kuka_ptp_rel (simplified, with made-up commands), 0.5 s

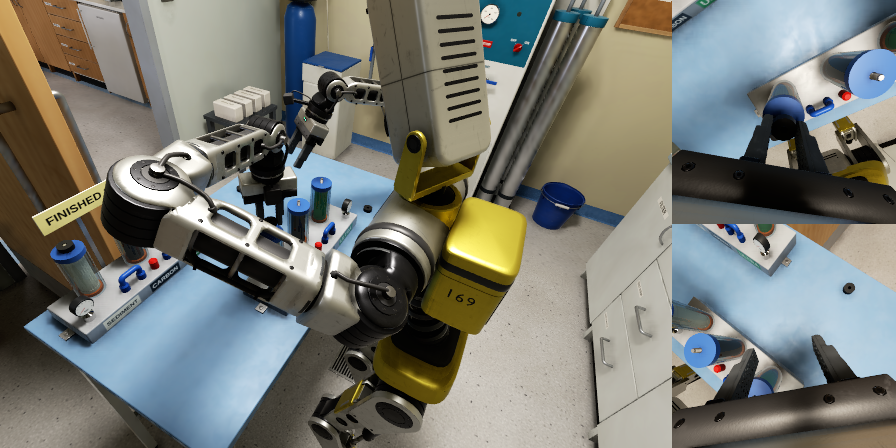R joints 98 66 -85 116 -82 72 1, 445 -204 225, 31 36 -88, 77 -64 0, 67. L joints 117 21 -103 110 -67 79 45, 353 32 204, 0 0 -100, -63 -77 0, 28. Torso joints 439. Base. Camera -17 498 717, 31 -69 -66, -88 -47 8

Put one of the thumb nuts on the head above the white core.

R: PTP_REL {A1 0.00, A2 -0.06, A3 0.00, A4 -0.03, A5 -0.01, A6 0.02, A7 0.03}
L: PTP_REL {A1 -0.66, A2 -0.04, A3 -0.52, A4 0.18, A5 -0.83, A6 -0.62, A7 0.13}
L: GRIP(0.0)
